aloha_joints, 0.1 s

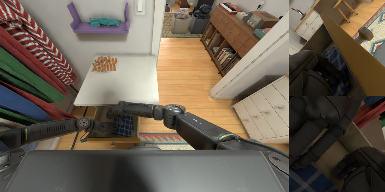R joints 44 -9 -92 60 51 -37 -18, 374 229 727, 12 0 -99, 0 100 0, 35, tips 12 15 104, 18 63 106, 3 63 105, -10 63 102, -24 64 92. L joints 31 71 -90 107 116 -22 -98, 274 228 727, 8 -11 -99, 0 99 -11, 36, tips 13 -15 105, 17 -64 105, 3 -63 105, -11 -63 102, -24 -64 92. Torso joints 753. Base. Head 0 57. Camera 123 3 1414, 54 0 -84, 0 -100 0
[0.548, 1.233, -1.563, 1.868, 2.026, -0.376, -1.719, 0.44, 0.013, -0.015, 0.105, 0.017, -0.064, 0.105, 0.003, -0.063, 0.105, -0.011, -0.063, 0.102, -0.024, -0.064, 0.092, 0.772, -0.161, -1.602, 1.048, 0.891, -0.640, -0.320, 0.44, 0.012, 0.015, 0.104, 0.018, 0.063, 0.106, 0.003, 0.063, 0.105, -0.010, 0.063, 0.102, -0.024, 0.064, 0.092, 0.753, 0.000, 0.000, 0.000, 0.001, 1.000]

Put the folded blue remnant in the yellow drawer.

[0.536, 1.239, -1.548, 1.858, 2.052, -0.387, -1.750, 0.45, 0.012, -0.015, 0.104, 0.017, -0.064, 0.105, 0.003, -0.064, 0.105, -0.011, -0.064, 0.102, -0.023, -0.065, 0.092, 0.772, -0.179, -1.601, 1.025, 0.898, -0.637, -0.329, 0.45, 0.013, 0.015, 0.105, 0.017, 0.064, 0.106, 0.003, 0.064, 0.105, -0.010, 0.064, 0.102, -0.023, 0.066, 0.092, 0.753, 0.000, 0.000, 0.000, 0.001, 0.999]
